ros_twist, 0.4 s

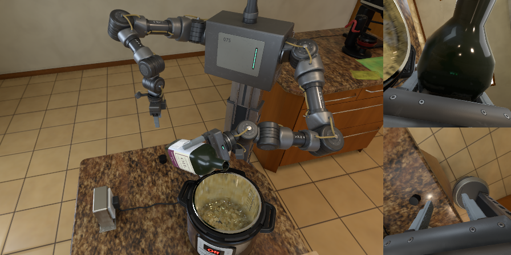R 453 -250 142, 0 0 -100, -87 -49 0, 64. L 698 86 302, 83 -54 -15, -16 -48 86, 82. Camera 1134 350 908, -63 -38 -67, -51 86 0

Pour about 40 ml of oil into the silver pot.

right_twist: {linear: {x: 0.000, y: 0.000, z: 0.000}, angular: {x: 0.00, y: 0.00, z: 0.00}}
right_gripper: {position: 0.064}
left_twist: {linear: {x: 0.019, y: -0.107, z: -0.021}, angular: {x: 0.60, y: -0.29, z: -0.19}}
left_gripper: {position: 0.072}
